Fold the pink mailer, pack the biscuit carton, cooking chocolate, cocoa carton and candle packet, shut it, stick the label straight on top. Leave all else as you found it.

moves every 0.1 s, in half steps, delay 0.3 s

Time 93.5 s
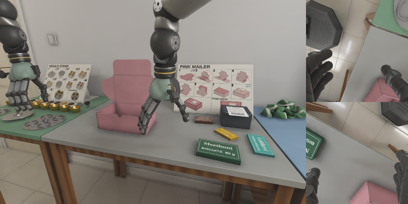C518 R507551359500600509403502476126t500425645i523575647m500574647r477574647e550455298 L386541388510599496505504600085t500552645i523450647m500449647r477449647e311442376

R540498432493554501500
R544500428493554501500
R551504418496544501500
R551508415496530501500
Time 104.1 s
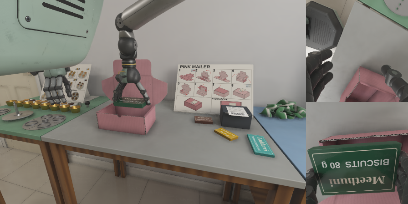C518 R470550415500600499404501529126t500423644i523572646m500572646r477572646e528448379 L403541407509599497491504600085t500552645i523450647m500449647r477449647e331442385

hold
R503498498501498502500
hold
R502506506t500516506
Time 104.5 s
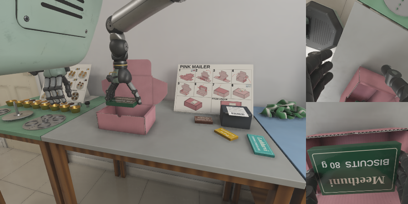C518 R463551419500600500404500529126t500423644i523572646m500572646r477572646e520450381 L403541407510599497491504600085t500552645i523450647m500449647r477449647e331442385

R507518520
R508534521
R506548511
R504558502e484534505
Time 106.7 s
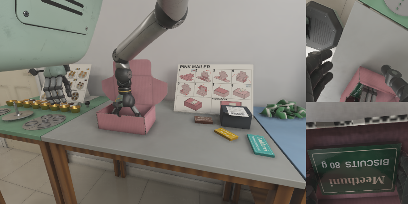C518 R465579423500600500404500528126t500422644i523572646m500572646r477571646e513468381 L403541407510599497491504600085t500552645i523450647m500449647r477449647e331442385

Rt500501500i500501500m500501500r500501500
Rt500499499i500503500m500503500r500503500
Rt500495497i500508497m500508497r500508497
Rt500492494i500512494m500512494r500512494
Ri500513493m500512493r500510494
Rt500497497i500506496m500505496r500505496
Rt500499500i500500499m500500499r500501499
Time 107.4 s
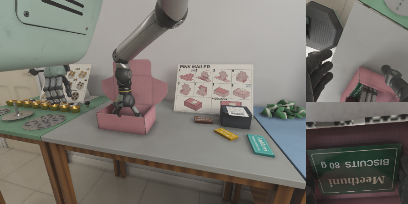C518 R465580423500600500404500528126t500417641i523578644m500579644r477578644e513468381 L403541407510599497491504600085t500552645i523450647m500449647r477449647e331442385

R503496498t500501501r500499500
R502490499
R502480499
R500462497
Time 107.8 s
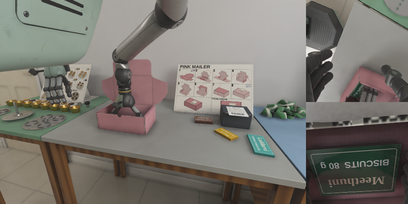C518 R465580423500600500404500528126t500412637i523585640m500585640r477585640e513468382 L403541407510599497491504600085t500552645i523450647m500449647r477449647e331442385

R502450496
R502464496
hold
hold
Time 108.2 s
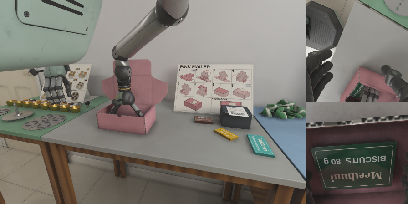C518 R464574423500600500404500528126t500414638i523585640m500585640r477584640e515463382 L403541407510599497491504600085t500552645i523450647m500449647r477449647e331442385

hold
hold
R503498498
hold
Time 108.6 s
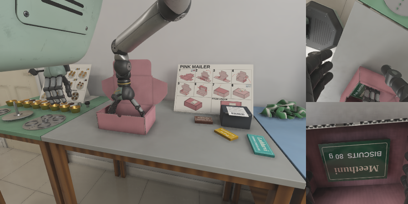C518 R465571423500600500404500528126t500414638i523585640m500585640r477584640e515462382 L403541407510599497491504600085t500552645i523450647m500449647r477449647e331442385

R503498498
R503500498
hold
hold
R501450494t500498498i500502498m500502498r500503498e505466504
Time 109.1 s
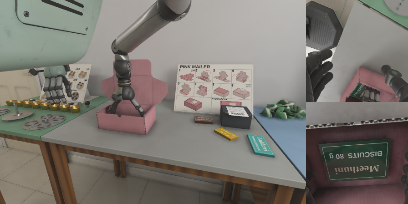C518 R465571423500600500404500528126t500414638i523585640m500585640r477584640e515462382 L403541407510599497491504600085t500552645i523450647m500449647r477449647e331442385

R503406490e518434501
R523400480i500502499m500502499
R546418465
R572446456498492501500t500499500
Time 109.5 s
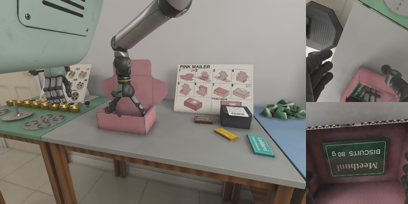C518 R465564422500600501404500528126t500413638i523585639m500585639r477585639e516460382 L403541407510599497491504600085t500552645i523450647m500449647r477449647e331442385

R588470451498480501500
R600486453499470498500
R602492456499464498500e584480455
R603496460500460500500e576478451
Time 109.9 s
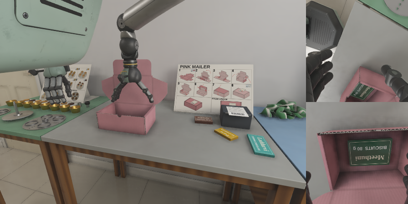C518 R479549414500600501402500521126t500411637i523587639m500587639r477587638e536446376 L403541407510599497491504600085t500552645i523450647m500449647r477449647e331442385

R604500462500458500500
R605502464499458498500
R605504464499458498500
R605504464499458498500
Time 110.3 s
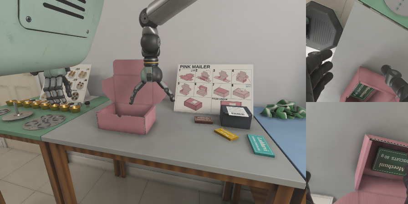C518 R499548406500600501400500495126t500411637i523587639m500587639r477587638e550442368 L403541407510599497491504600085t500552645i523450647m500449647r477449647e331442385

R602502463499458498500e558490434
R601502462500458500500e556504431
R601502462500460500500e555518426
R604504462499460498500
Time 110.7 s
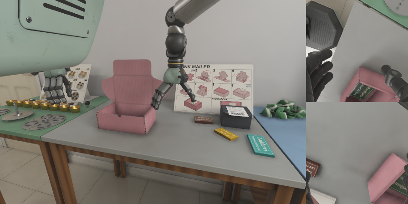C518 R525549398500600500408500460126t500411637i523587639m500587639r477587638e569440350 L403541407510599497491504600085t500552645i523450647m500449647r477449647e331443385

R604504462499458498500e542518426
R601500462500458497500e538520424
R601502462500458497500
R604502462499458498500
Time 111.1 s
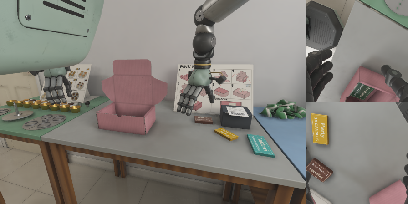C518 R548550390499600500425500434126t500411637i523587639m500587639r477587638e581444332 L403541407509599497491504600085t500552645i523450647m500449647r477449647e331442385

R601502462500458500500
R600502463500462500500
R601506462499468498500
R601508462500480497500
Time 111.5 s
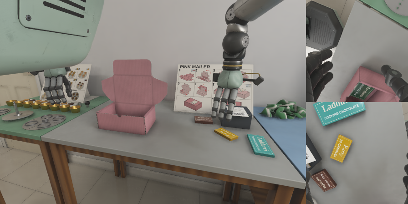C518 R568550383500600500446500416126t500411637i523587639m500587639r477587638e586447320 L403541407509599497491504600085t500552645i523450647m500449647r477449647e331442385

R594508465500490497500
R556504478
hold
hold
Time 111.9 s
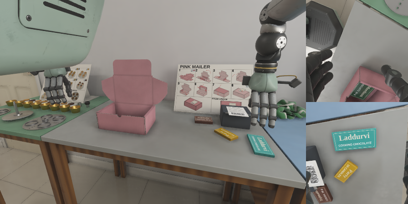C518 R590552375500600500464500407126t500411637i523587639m500587639r477587638e589450308 L403541407509600497491504600085t500552645i523450647m500449647r477449647e331442385

R496496501
R497502500t500502501i500498501m500498501r500498501
R500528500t500505503i500496503m500496503r500495503e500514513
R503554500t500503502i500498501m500498501r500499501e498522524
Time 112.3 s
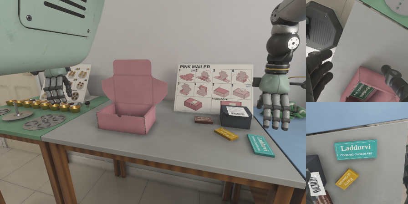C518 R595553373500600500465500406126t500411637i523587639m500587639r477587638e589451306 L403541407509600497491504600085t500552645i523450647m500449647r477449647e331442385

R502566503500498500500t500499500e497526530
R502568503t500502501i500498501m500498501r500498501e496528528
R500568500t500503502i500497502m500497502r500498501
R499562498t500502501i500500501m500500501r500499501
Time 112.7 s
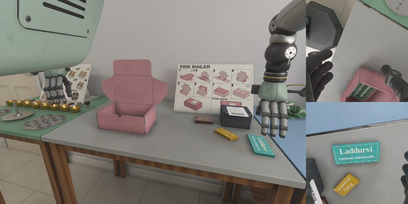C518 R596563374500600500466500406126t500414638i523584640m500584640r477585640e589455310 L403541407509600497491504600085t500552645i523450647m500449647r477449647e331442385

R498550497t500501501i500501500m500501500
R498536497t500507504i500497502m500497502r500496502
R499524498t500499500i500498500m500498500r500499500
R497516500t500499500i500499500m500499500r500499501
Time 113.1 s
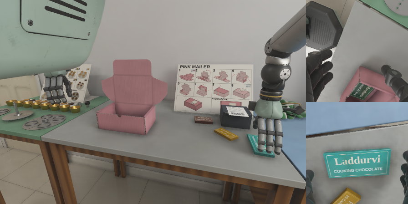C518 R596577374500600500466500406126t500416639i523584641m500584641r477584641e588460315 L403541407509600497491504600085t500552645i523450647m500449647r477449647e331443385

R497508500t500498499
R499504498
hold
hold
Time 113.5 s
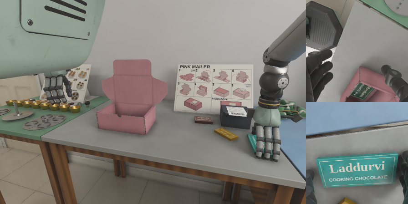C518 R596581374500600500466500406126t500416640i523582642m500582642r477583641e587462317 L403541407509600497491504600085t500552645i523450647m500449647r477449647e331443385

R498500497t500503502r500496502
Rt500507504i500496503m500496503r500493504
R499498496t500510505i500493505m500493505r500490505
Rt500513504i500489505m500489505r500487505
R499500498t500512503i500487504m500487504r500486504
R500500500i500486502m500486502
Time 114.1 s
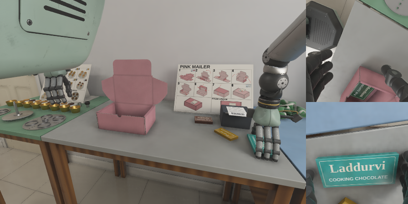C518 R596581374500600500466500406126t500418641i523582642m500582642r477582642e587462317 L403541407509600497491504600085t500552645i523450647m500449647r477449647e331443385

Rt500503501i500492501m500492501r500492501
Rt500490496i500498501m500498501r500498501
Rt500496499i500497502m500497502r500495502
Rt500503502i500493503m500493503r500492503
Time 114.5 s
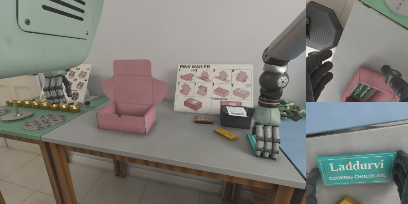C518 R596580374500600499466499406126t500426644i523571646m500572646r477572646e587461317 L403541407509600497491504600085t500552645i523450647m500449647r477449647e331443385

Rt500517507i500484502m500484502r500484502
hold
R502502499
R502496499t500516506i500489502m500489502
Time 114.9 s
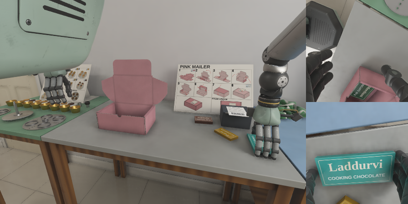C518 R596580374500600499466499406126t500422643i523570646m500571646r477571646e587461317 L403541407509600497491504600085t500552645i523450647m500449647r477449647e331443385

R502488499i500490502m500490502r500490502
R499472498i500492502m500492502r500492502
R492458496
R458454484
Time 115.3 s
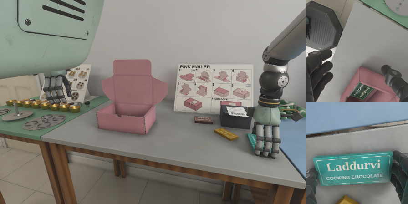C518 R596580374500600499466499406125t500422644i523565646m500565646r477565646e587461316 L403541407509600497491504600085t500552645i523450647m500449647r477449647e331443385

R422454473500502500500
R402456486500516500500
R398462507500530500500
R397468530500538500500e492490543
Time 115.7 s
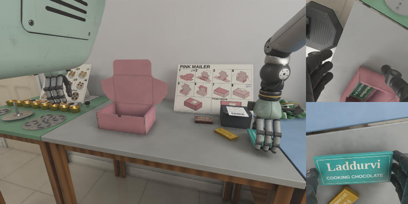C518 R590572372500600500466500406125t500423644i523566646m500566646r477566646e589458308 L403541407509600497491504600085t500552645i523450647m500449647r477449647e331443385

R400472543501540502500e490488563
R402474546500540503500e485492576
R405476546498540501500e478494581
R402474546500540500500
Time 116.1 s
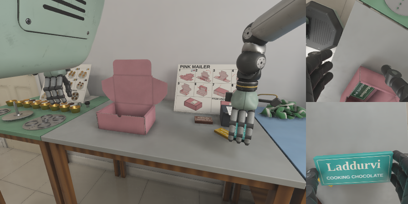C518 R568564375501600501445501416125t500423644i523566646m500566646r477566646e588456315 L403541407509600497491504600085t500552645i523450647m500449647r477449647e331442385

R398472544501540502500
R402474539501540502500
R400474537501540502500
R399474536498540501500e450488583
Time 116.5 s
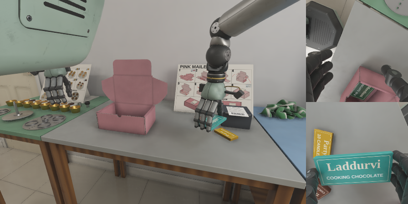C518 R547559386500600500422500437125t500423644i523566646m500566646r477566646e582455332 L403541407509600497491504600085t500552645i523450647m500449647r477449647e331442385

R396474535498540501500e440470587
R396474535500540500500t500515505i500490502m500490502r500490502e438476581
R396478535501540502500e428480577
R399482536501540502500e424478572
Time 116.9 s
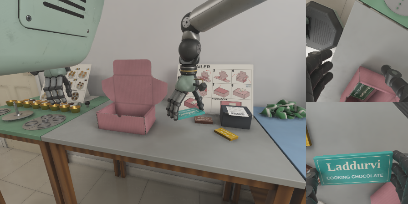C518 R525553394500600500407500463125t500423644i523566646m500566646r477566646e571452349 L403541407509600497491504600085t500552645i523450647m500449647r477449647e331442385

R400484537501540502500e414474569
R400486540501540502500e411482564
R400492543500540500500e407498560
R400498543500538500500e407508552
